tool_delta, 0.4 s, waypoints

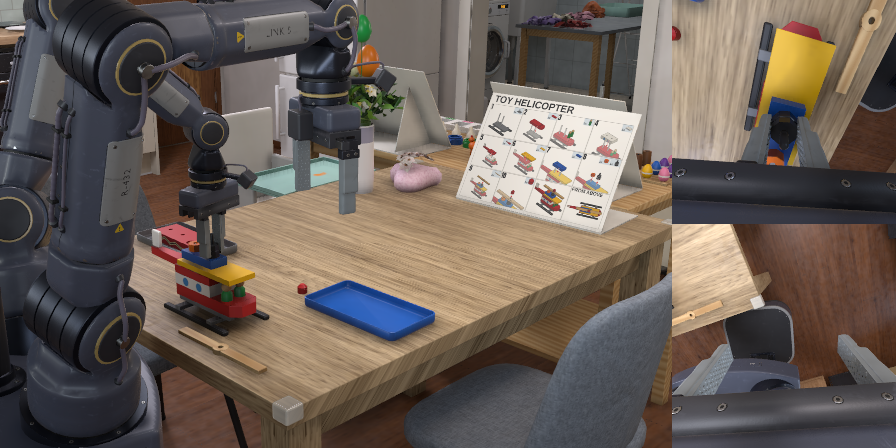R -16 336 1124, 0 100 0, 50 0 -87, 110. L -228 563 1525, 0 100 0, -57 0 -82, 25. Base. Camera 693, 0 32 95, 100 0 0

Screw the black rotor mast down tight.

R500500500500500500500 L500500503500500604490 B500500500
